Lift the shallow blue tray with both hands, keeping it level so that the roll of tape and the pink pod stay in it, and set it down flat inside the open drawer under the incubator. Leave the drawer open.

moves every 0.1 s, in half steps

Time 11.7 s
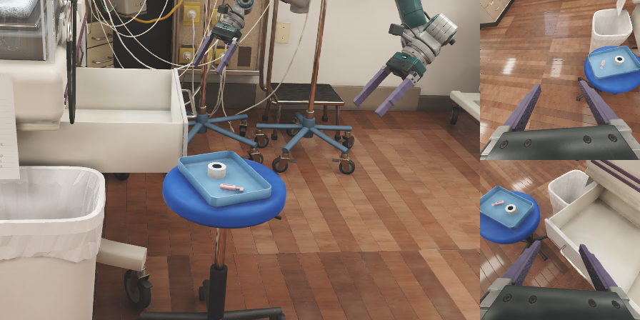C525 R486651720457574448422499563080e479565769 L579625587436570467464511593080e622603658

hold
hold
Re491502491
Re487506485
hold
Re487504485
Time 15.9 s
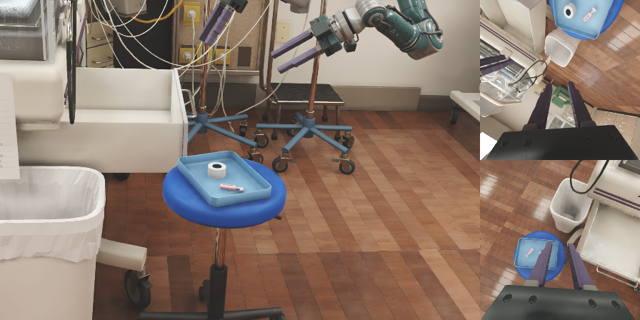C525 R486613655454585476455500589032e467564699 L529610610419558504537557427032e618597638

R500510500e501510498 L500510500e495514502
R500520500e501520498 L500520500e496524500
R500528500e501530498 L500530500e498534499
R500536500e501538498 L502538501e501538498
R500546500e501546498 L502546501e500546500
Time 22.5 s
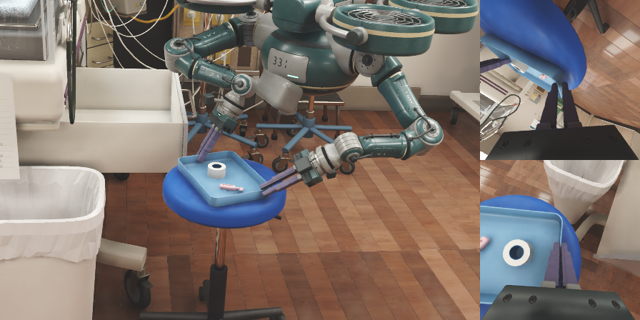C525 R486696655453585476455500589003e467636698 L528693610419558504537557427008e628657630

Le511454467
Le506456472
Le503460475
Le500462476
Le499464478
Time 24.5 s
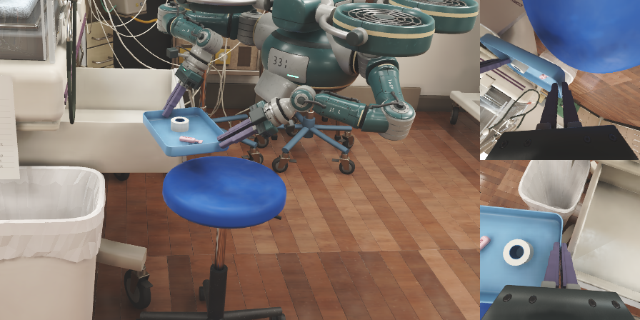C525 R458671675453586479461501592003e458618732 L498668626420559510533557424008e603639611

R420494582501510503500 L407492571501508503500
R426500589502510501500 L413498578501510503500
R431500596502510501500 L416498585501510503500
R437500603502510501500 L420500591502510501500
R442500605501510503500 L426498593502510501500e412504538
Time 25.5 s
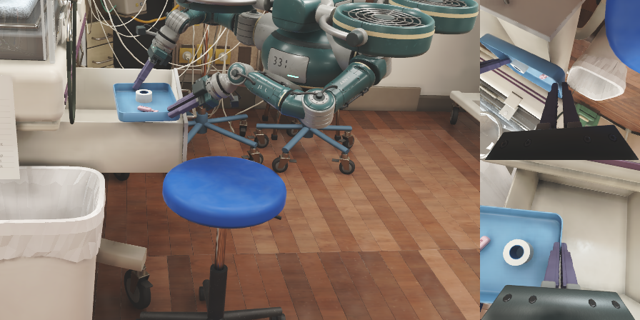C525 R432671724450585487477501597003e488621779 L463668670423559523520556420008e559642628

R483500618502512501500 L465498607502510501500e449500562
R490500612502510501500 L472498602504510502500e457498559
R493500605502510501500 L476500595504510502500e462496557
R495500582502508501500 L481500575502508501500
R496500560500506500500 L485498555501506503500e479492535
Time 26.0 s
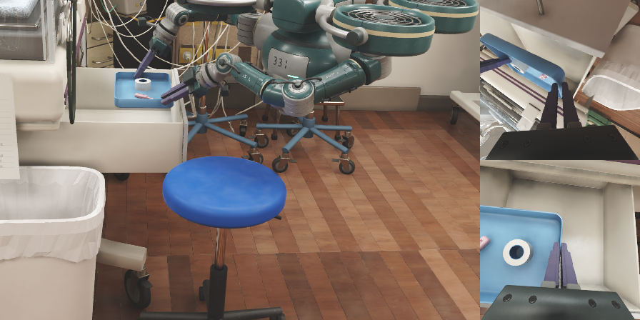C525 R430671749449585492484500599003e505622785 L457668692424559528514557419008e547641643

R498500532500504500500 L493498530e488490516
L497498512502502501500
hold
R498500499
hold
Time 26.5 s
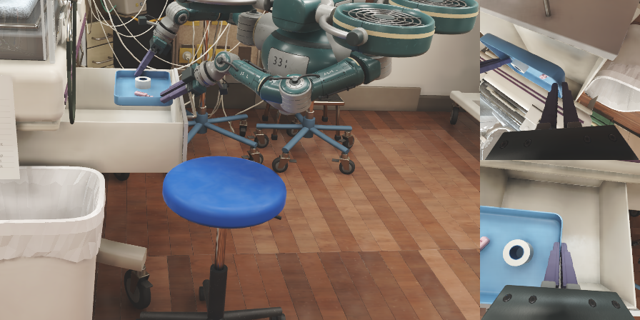C525 R430671751449585492485500599003e508621786 L456668695424559529513557419008e546639645

hold
R500504500e504508502 L500504500
R500518500e502522501 L500516500e501520498
R500534500e502538501 L500534500e501536498
R500546500e500548500 L500546500e503548499
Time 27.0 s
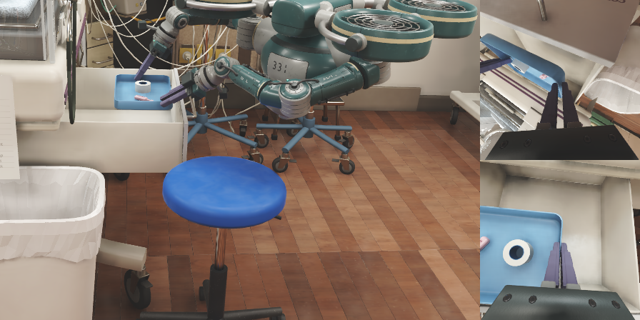C525 R430675751449585492485500599003e508625786 L456672695424559529512557419008e546642645

R500550500e500550500 L500550500e503552499
R500542500e500546500 L500542500502500501500e501546498
R500526500e500530500 L500524500e501528498
hold
hold
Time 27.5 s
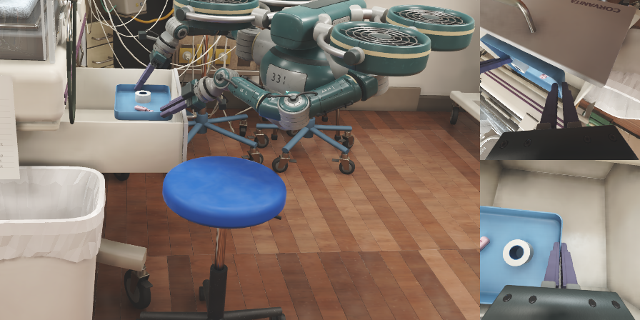C525 R430683751449585492485500599003e508634786 L456679695424558530512557419008e546651645

hold
hold
R498514499 L500514500
R498526499 L498528499
R498532499 L498534499
R500528500 L497530501500500500509e504508502
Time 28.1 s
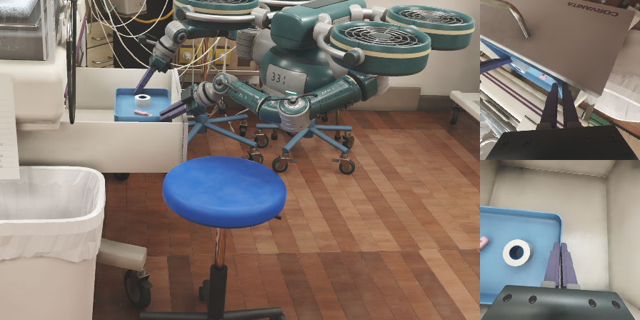C525 R430687751448585493485500599003e507634786 L456683695424558530512557419008e547653645

R500518500 L499518502e501500498
R500508500
hold
R498504499 L501498498
R488530501 L501480498
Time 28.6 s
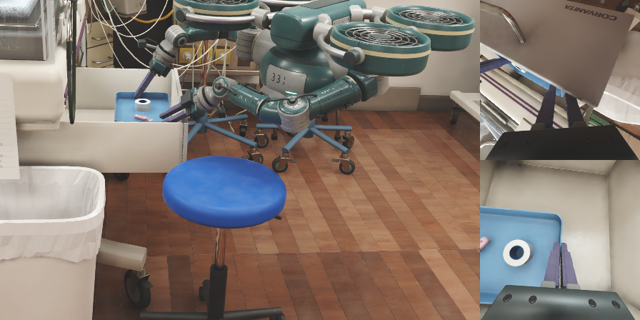C525 R430689751448585493485499599003e507635786 L456685695424558530512557419017e547653645

R478560505 L501456498
R469584505e471526491 L511432496
R466592506e467534487 L524416491500500500540
R469590505e466536484 L538404485500500500540
R474584503e467528485 L545398479500500500540
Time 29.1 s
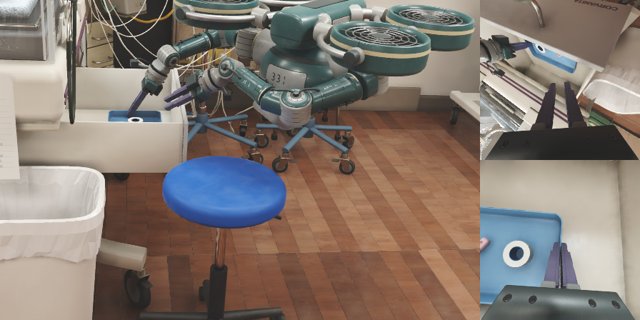C525 R423708753448585493485499599003e500641783 L460669694424558530513557419017e547646640

R484560501e479524488 L543408483500500500540
R493536501e488516492 L535426486500500500540
R500514500e497508496 L520454494500500500540
R501506503e498500499 L508484497500500500540
L502498501500500500538
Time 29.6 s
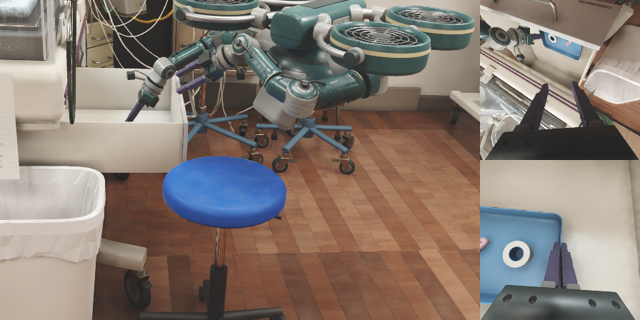C525 R421716753448585492485500599003e497644782 L467654691424558529512557419052e548638635

hold
L500500500
hold
hold
hold
R502500501500500500500
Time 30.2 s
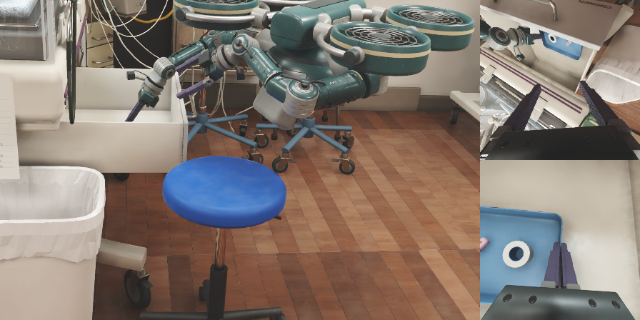C525 R421716753448585492485500599003e497644782 L467654691424558529512557419080e548639635

hold
hold
hold
R500500500500500500513
hold
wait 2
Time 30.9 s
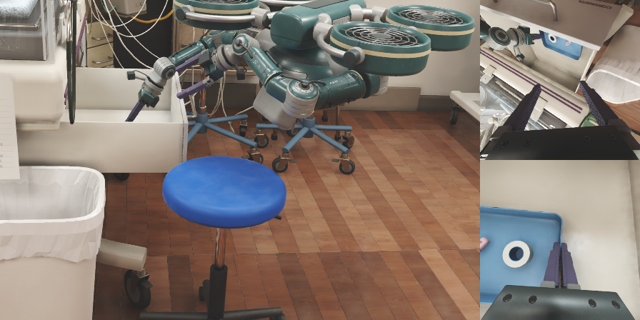C525 R421716753448585492485500599008e498644782 L467654691424558529512557419080e548639635

hold
hold
hold
R500478500
R500446500500500500540
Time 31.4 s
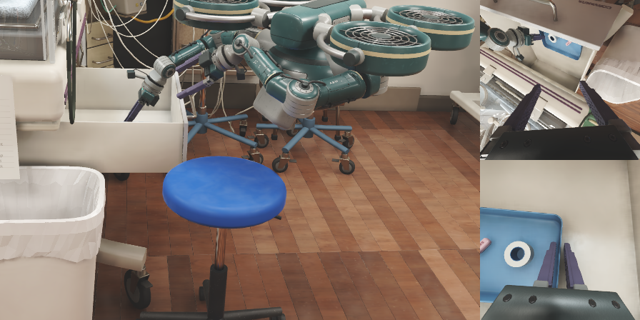C525 R421714753448585492485500599016e498644782 L468654691424558529512557419080e548639635

R499412502501500498540e515470511
R499394502501500498540e515472509
R500386500500500500540e514470509
R500384500500500500540e508470506
R500394500500500500540e503476504
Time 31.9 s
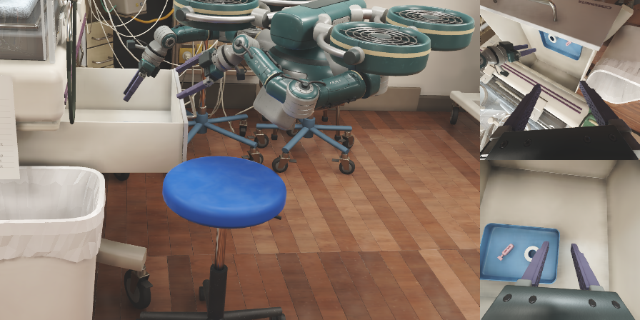C525 R421688753448585492485500599049e501636784 L468654691424558529513557419080e548639635

R500410500500500500535
R500446500
R498474499
hold
hold
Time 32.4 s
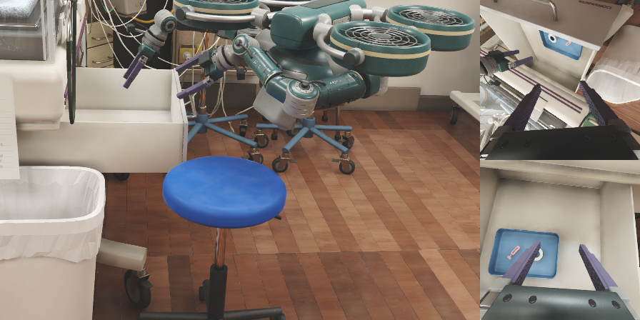C525 R421678753449585492485500599080e500633784 L468654691424558529513557419080e548639635

hold
hold
hold
hold
hold
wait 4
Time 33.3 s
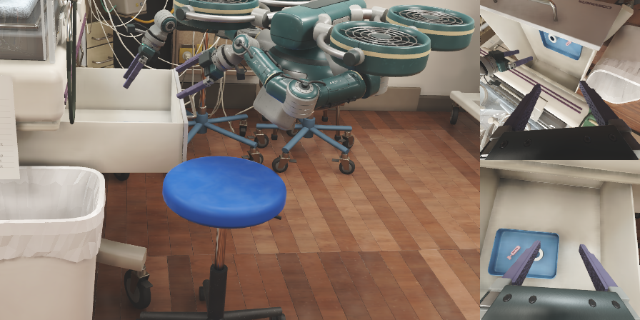C525 R421678753448585492485500599080e500633784 L468654691424558529512557419080e548639635

hold
hold
hold
hold
hold
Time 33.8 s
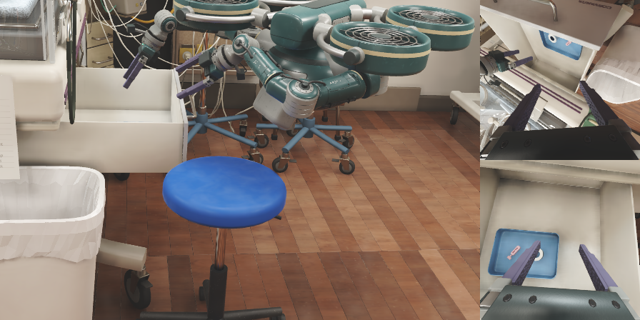C525 R421678753448585492485500599080e500633784 L468654691424558529513557419080e548639635

done
